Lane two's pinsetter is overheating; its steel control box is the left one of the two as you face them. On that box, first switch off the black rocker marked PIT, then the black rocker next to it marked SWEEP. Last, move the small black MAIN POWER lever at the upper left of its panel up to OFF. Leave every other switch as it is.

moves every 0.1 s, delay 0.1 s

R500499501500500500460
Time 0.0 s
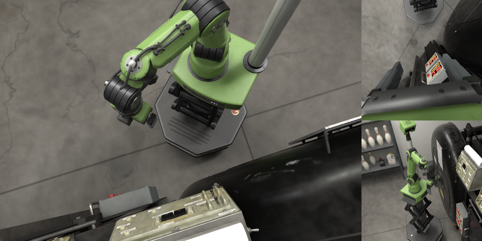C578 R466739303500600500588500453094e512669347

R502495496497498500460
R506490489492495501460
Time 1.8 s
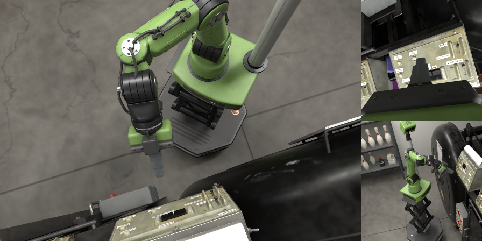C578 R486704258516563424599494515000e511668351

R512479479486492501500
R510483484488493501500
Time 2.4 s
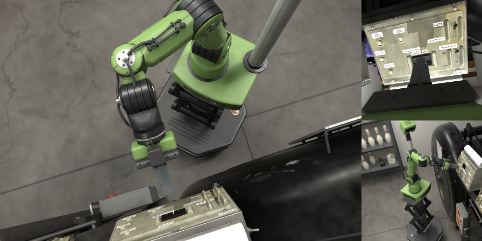C578 R491696249525547416596500528000e508670346

hold
hold
hold
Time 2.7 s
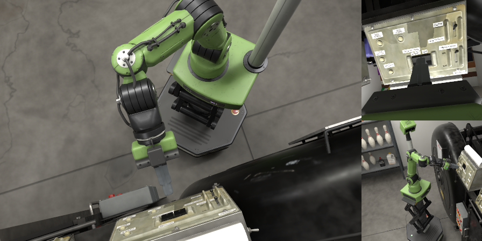C578 R491696249525547415596500528000e508670346

R499498503
hold
hold
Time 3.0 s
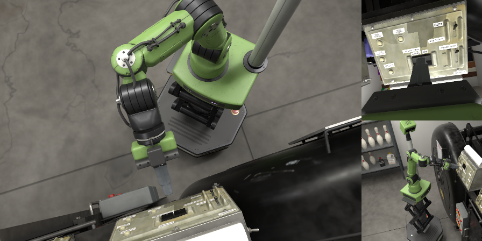C578 R491696249525547416596499528000e508670346

hold
R507506495499499501500
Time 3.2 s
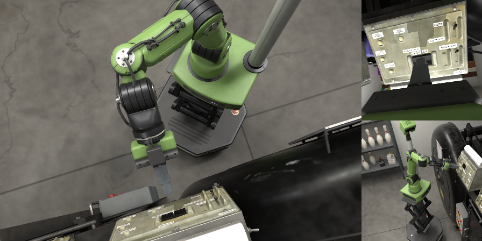C578 R491696249525547415596499528000e508670346

R513513489
R514514485500499500500
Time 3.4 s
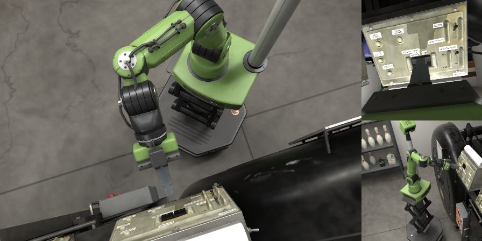C578 R493698247526547415596500529000e509670346

R511509484500499500500
R507506486
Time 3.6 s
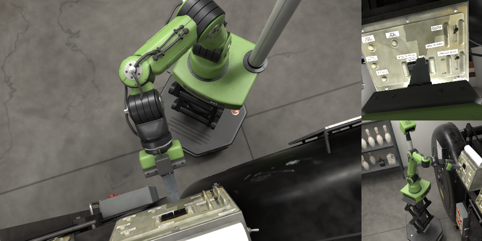C578 R496701243526547416595500530000e510670344

R504503490
R503501492
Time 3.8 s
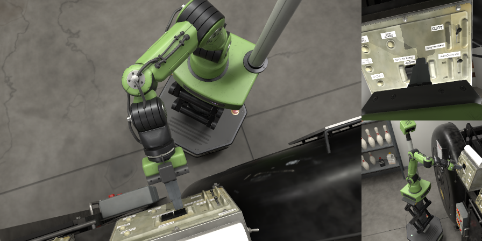C578 R497703240527547416595500530000e509671342

R504500491
R504500491
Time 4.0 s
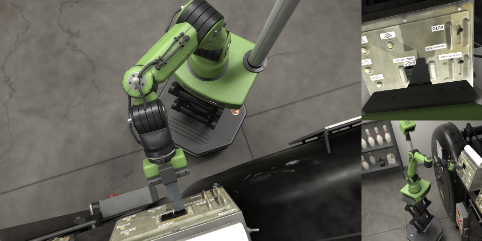C578 R497703239526547416595500530000e509671341

R503501492
hold
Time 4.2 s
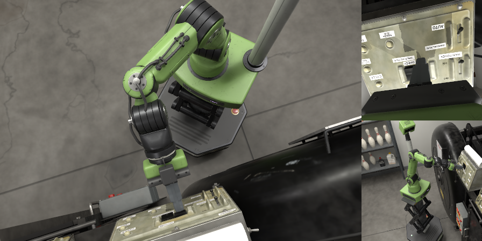C578 R497703239526547416595500530000e509671340

hold
R500499501
R495497508
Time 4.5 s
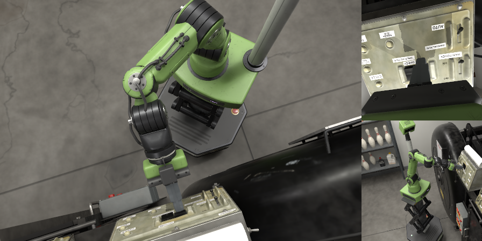C578 R497703239526547416595500530000e509671340

R487496509
R482495507
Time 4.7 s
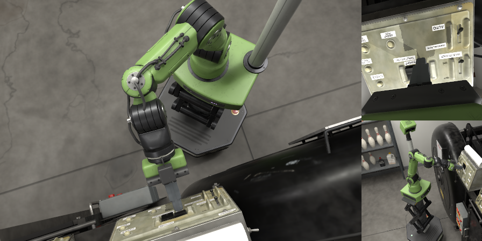C578 R496702240526547416595500530000e509671341

R482497501
R487500495
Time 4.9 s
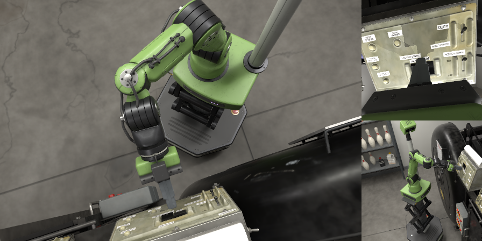C578 R492702241526547416595500530000e507671341

R495501491
R501501490
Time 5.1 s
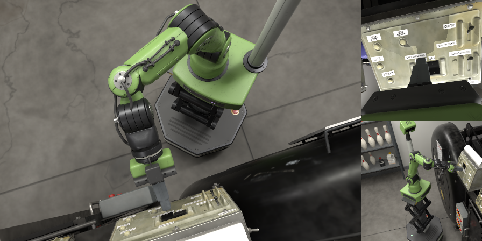C578 R489702239526547416595500530000e505673338

R504501491
R505501491
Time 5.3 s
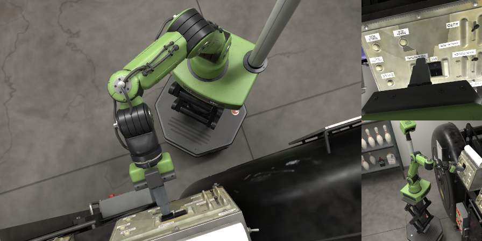C578 R490703238526547416595500530000e504673337

R504501492
hold
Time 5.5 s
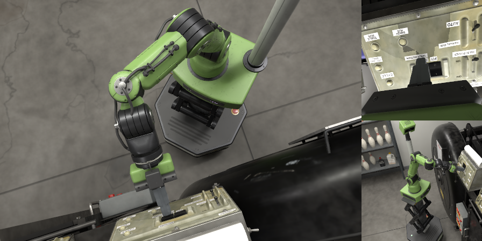C578 R490703237526547416595500530000e504674336

hold
R501499503
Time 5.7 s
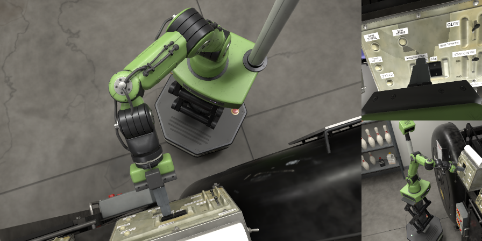C578 R490703237526547416595500530000e504674335

R501497512
R509497521
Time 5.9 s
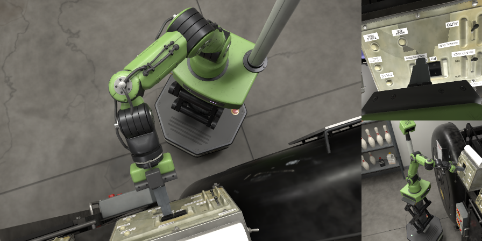C578 R490703238527547416595500530000e504674336

R521497526
R534500525
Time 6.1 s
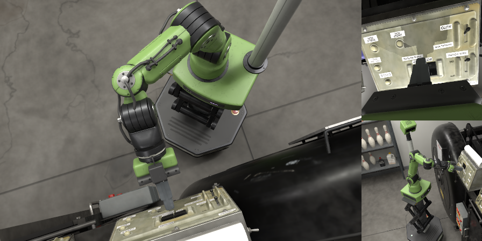C578 R493702242526547416595500530000e507672340

R542503521
R543505515
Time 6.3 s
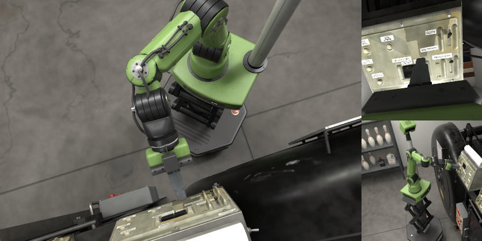C578 R501703247526546415595500530000e512669347

R539505511
R528504504
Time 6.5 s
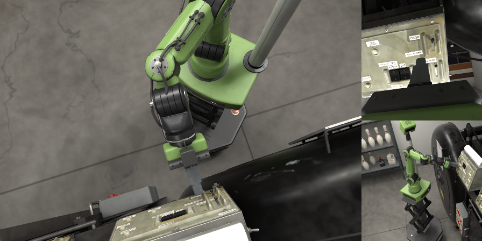C578 R511704249526546415595500530000e516667354

R516503498
R508502494
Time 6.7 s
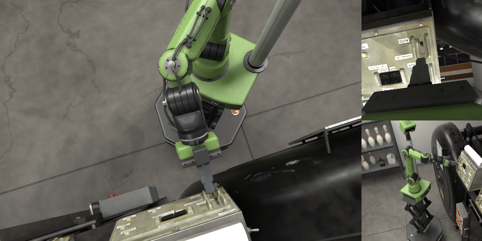C578 R516705250526547416595501530000e518667358

R504501493
R501497495
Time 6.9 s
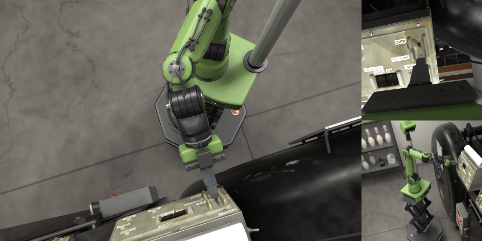C578 R518706248526547416595500530000e518667357

R500494499
R500492501
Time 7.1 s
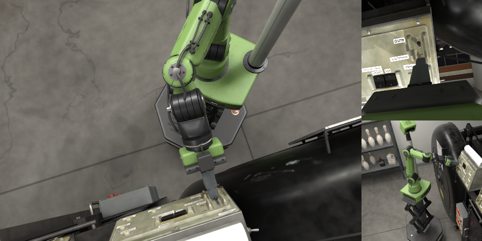C578 R518705246526547416595500530000e518667356

R500490501
R500488500
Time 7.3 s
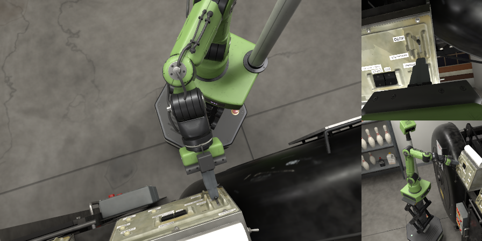C578 R518704247526548416595500530000e518667356

R501486499
R500489501
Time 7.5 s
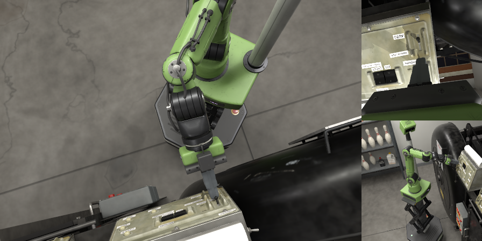C578 R518702247526548416595500530000e518667356

R498495506
R495494514
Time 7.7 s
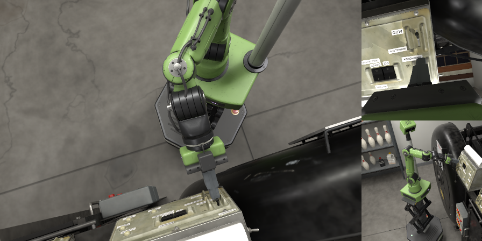C578 R518701247526547416595500530000e518667356

R494491519
R495493514
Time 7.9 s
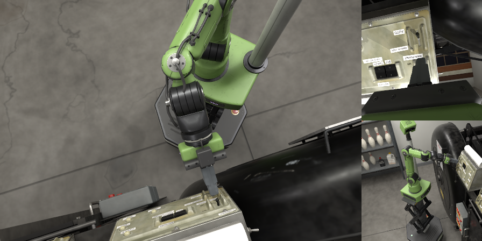C578 R517699250526547416595500530000e519667358

hold
hold
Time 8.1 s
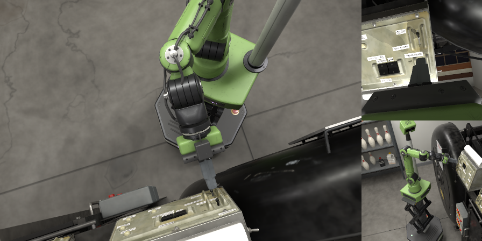C578 R516698252526547416595501530000e519667361

hold
R494493514500500500540
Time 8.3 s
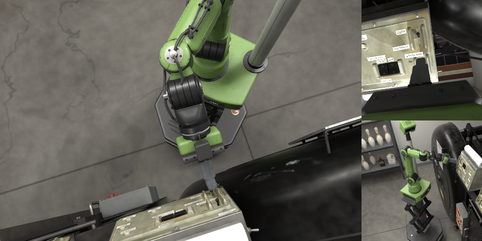C578 R516698252526547416595500530000e519667361

R488486528500500500540
R485483534500500500540
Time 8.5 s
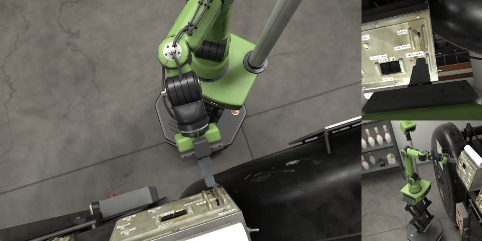C578 R515697255526547416595500530000e519667362

R484483533500500500540
R487486526500500500540
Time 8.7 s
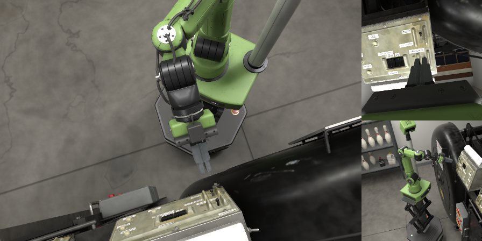C578 R512693263526547416595501530011e520667367

R490490518500500500540
R495495510500499500540
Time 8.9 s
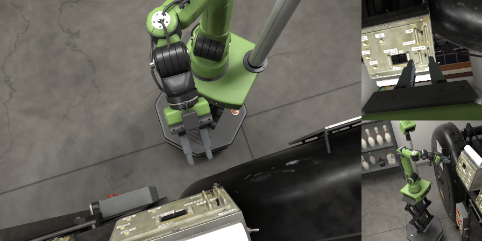C578 R509691268526547416596501530040e520667370

R498498504500500500540
R499499501500500500532
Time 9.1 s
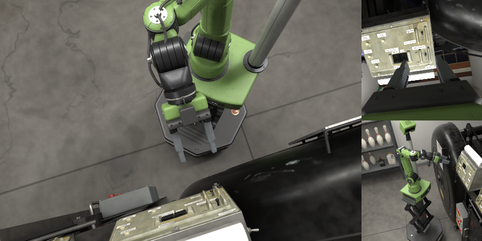C578 R508690269526547416595501530069e520667371

hold
hold
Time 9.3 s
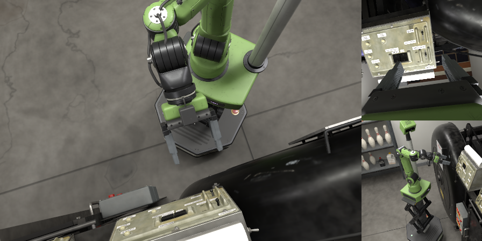C578 R508690269526547416595501530094e521667371

R500499501
hold
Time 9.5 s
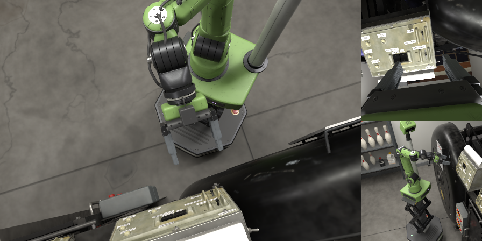C578 R508690269526547416595501530094e520667371

hold
hold
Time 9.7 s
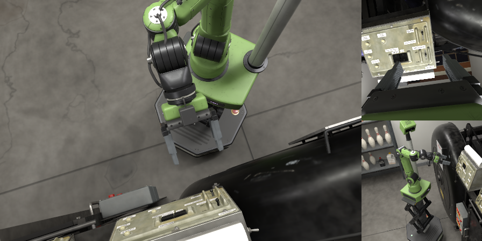C578 R508690269526547416595501530094e520667371

hold
hold
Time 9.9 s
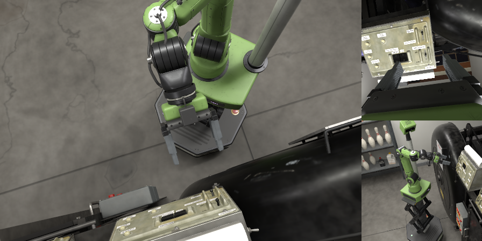C578 R508690269526547416595501530094e520667371

hold
hold
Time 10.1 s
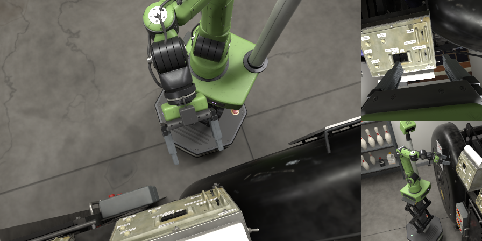C578 R508690269526547416595501530094e520667371

done
